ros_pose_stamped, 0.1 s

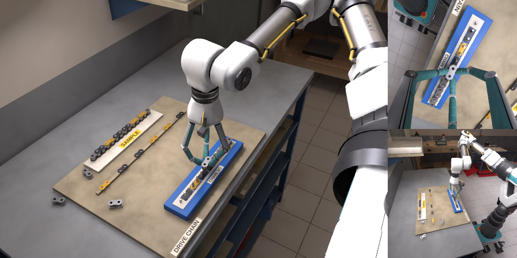R 417 -198 72, 0 -1 -100, 100 -5 0, 15, tips 0 -16 199, 11 7 198, -10 7 199. Base. Camera 104 314 694, 43 -63 -65, -84 -54 -3
pose: {position: {x: 0.4169, y: -0.1976, z: 0.0716}, orientation: {x: 0.724, y: 0.690, z: -0.003, w: 0.003}}
gripper: {position: 0.0148}
thumb: {thumb_x: 0.0000, thumb_y: -0.0157, thumb_z: 0.1992}
index: {index_x: 0.0114, index_y: 0.0067, index_z: 0.1981}
middle: {middle_x: -0.0103, middle_y: 0.0068, middle_z: 0.1990}
base: {forward: 0.0000, left: 0.0000, turn_left: 0.000}

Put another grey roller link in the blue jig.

pose: {position: {x: 0.4171, y: -0.1980, z: 0.0715}, orientation: {x: 0.727, y: 0.687, z: 0.001, w: 0.000}}
gripper: {position: 0.0000}
thumb: {thumb_x: 0.0000, thumb_y: -0.0096, thumb_z: 0.1977}
index: {index_x: 0.0130, index_y: 0.0051, index_z: 0.1982}
middle: {middle_x: -0.0074, middle_y: -0.0003, middle_z: 0.1970}
base: {forward: 0.0000, left: 0.0001, turn_left: 0.000}
